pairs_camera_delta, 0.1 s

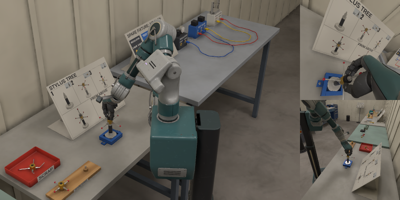R -200 78 2050, 0 85 53, -53 -45 72, 22, tips 15 27 124, 24 63 126, 6 65 125, -10 42 56, -22 42 51. Base. Camera 1314, 1 -84 -54

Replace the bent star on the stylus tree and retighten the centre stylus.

position x=+0 y=+1 z=-2 rotation rx=-0.1 ry=-24.8 rz=-15.5 grip=+15 thumb thumb_x=+0 thumb_y=-6 thumb_z=+0 index index_x=+0 index_y=+11 index_z=-1 middle middle_x=+0 middle_y=+8 middle_z=+0 ring ring_x=+0 ring_y=+0 ring_z=+3 little little_x=+0 little_y=+0 little_z=+3 | base forward=+0 left=+0 turn_left=+0.0
